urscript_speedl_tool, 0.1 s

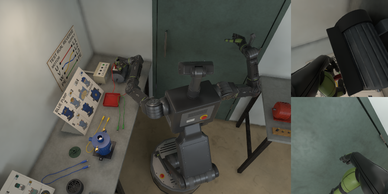R 554 957 1226, -72 17 67, 69 19 70, 96, tips 15 -12 123, 21 106 124, 4 106 125, -13 107 122, -28 104 102. L -290 1265 1267, -80 41 -43, 48 2 -88, 12, tips 16 -28 107, 18 -65 107, 6 -44 67, -10 -41 58, -22 -40 53. Base. Camera 2220, -2 80 61, 100 3 0

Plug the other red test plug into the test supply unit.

speedl(in_tool([0.000, 0.000, 0.000, 0.00, 0.00, 0.00]), a=5) # right
rq_move(0) # right
set_thumb([0.000, 0.000, 0.000]) # right
set_index([0.000, 0.000, 0.000]) # right
set_middle([0.000, 0.000, 0.000]) # right
set_ring([0.000, 0.000, 0.000]) # right
set_little([0.000, 0.000, 0.000]) # right
speedl(in_tool([-0.003, 0.004, -0.003, 0.00, 0.00, 0.00]), a=5) # left
rq_move(223) # left
set_thumb([0.000, 0.000, 0.000]) # left
set_index([0.000, 0.000, 0.000]) # left
set_middle([0.000, 0.003, 0.029]) # left
set_ring([0.000, 0.000, 0.000]) # left
set_little([0.000, 0.000, 0.000]) # left
set_base([0.000, 0.000, 0.00])
